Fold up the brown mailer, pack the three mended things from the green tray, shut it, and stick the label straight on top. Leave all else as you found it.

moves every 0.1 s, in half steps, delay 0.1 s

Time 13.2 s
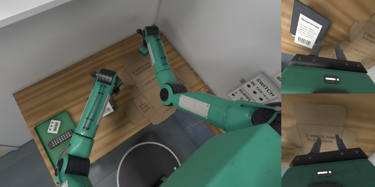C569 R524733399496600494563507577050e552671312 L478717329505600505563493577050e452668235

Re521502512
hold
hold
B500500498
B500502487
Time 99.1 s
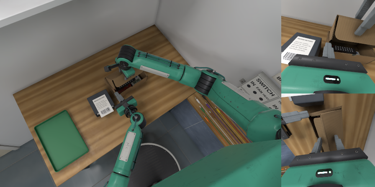C569 R492711354494599508442490581043e584659323 L479723332446536576581500558000e485693200

R504508496508500505500 L487524513496500498500
R507514491517502513500
R509520489521502516497
R507520491523500516500 L502506496500500500500
R504520494521500516500
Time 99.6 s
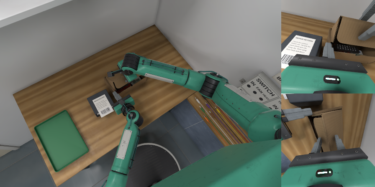C569 R494715353484596523444472578045e592663320 L478725334446537576582500558000e484693202

R502520496519500514500
R500514498513500509500 L498506498
hold
hold
hold
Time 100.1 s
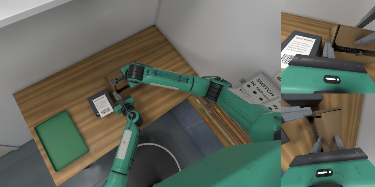C569 R494717352478592531446462575045e597666317 L477725334446537576582500558000e484693202

R500514496509500507500
R501526492519500514504
R503528490519500516500
R505524490513500511507
R507514487496500498500
